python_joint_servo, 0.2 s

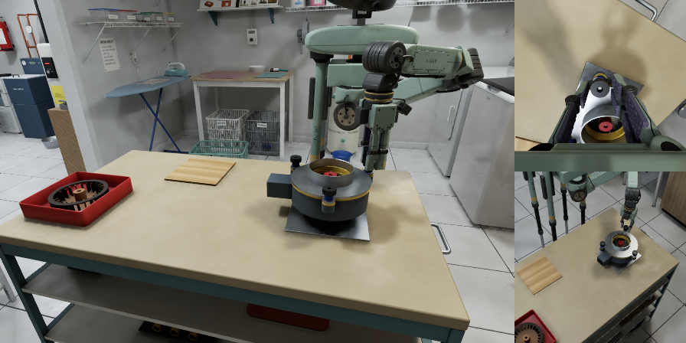R joints -68 117 72 109 58 96 -161, 641 44 146, 0 0 -100, 91 41 0, 37. Torso joints 621. Base. Camera 1412 -30 456, -87 -26 -42, -27 96 -3
arm.servo_j([-1.194, 2.048, 1.261, 1.896, 1.020, 1.680, -2.803])
arm.gripper.move(0.037)
torso.move(0.621)
base.move(0.000, 0.000, 0.000)

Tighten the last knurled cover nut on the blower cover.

arm.gripper.move(0.017)
